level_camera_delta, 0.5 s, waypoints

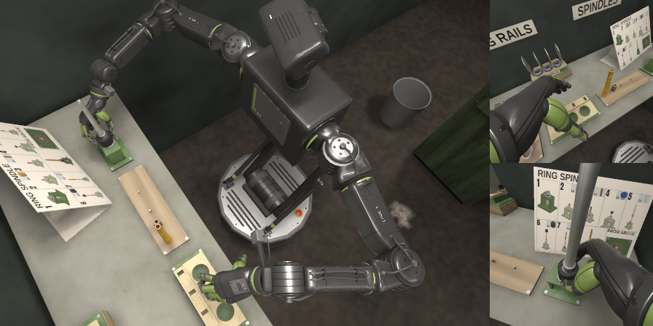R -439 1069 566, 25 87 -42, -84 -2 -54, 39, tips 15 18 124, 24 72 126, 6 72 125, -10 40 59, -21 40 54. L -15 915 113, -19 90 39, 90 0 44, 96, tips 15 12 123, 21 -106 124, 4 -106 125, -13 -107 122, -28 -104 102. Base. Camera 2005, 4 91 41, 100 -5 0

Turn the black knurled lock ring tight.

R503502501500566499485t501517496i499490498m500490498r500501498l500502497 L500500500 B500500500
